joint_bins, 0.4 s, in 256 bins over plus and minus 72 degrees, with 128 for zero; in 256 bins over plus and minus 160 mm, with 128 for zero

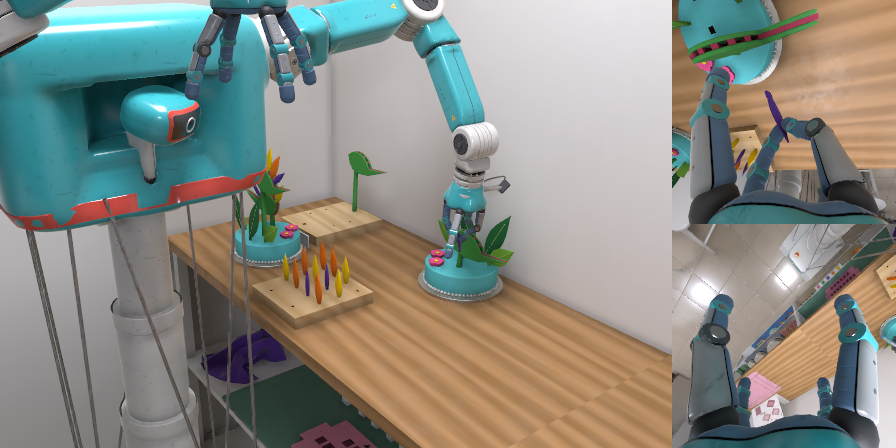R joints 105 18 -50 69 97 -115 -12, 418 21 604, 0 0 -100, 0 100 0, 126, tips 0 -73 123, 72 0 123, 0 72 123, -72 0 123. L joints -21 103 -32 104 -88 45 37, 165 613 187, -15 3 -99, 85 52 -11, 0, tips 0 5 122, 76 0 122, 0 -6 123, -76 0 122. Torso joints 679. Base. Camera 1100 -335 738, -77 52 -37, 57 82 -1

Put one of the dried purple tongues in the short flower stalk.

128 128 128 128 128 128 128 255 128 128 128 128 128 128 128 128 128 128 128 128 147 112 127 104 126 159 156 0 128 128 128 128 128 128 128 128 128 128 128 128 128 128 128 128
